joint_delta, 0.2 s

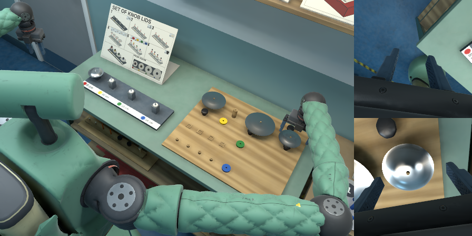R joints 103 64 -110 89 96 -82 24, 806 -550 85, 0 0 -100, 0 -100 0, 110. L joints 106 105 -94 122 93 -102 46, 450 663 184, 0 0 -100, 48 -88 0, 48. Torso joints 589. Base. Camera -149 -531 1124, 54 34 -77, 57 -82 4

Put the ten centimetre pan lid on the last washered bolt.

R497499500504498503505500 B500500500
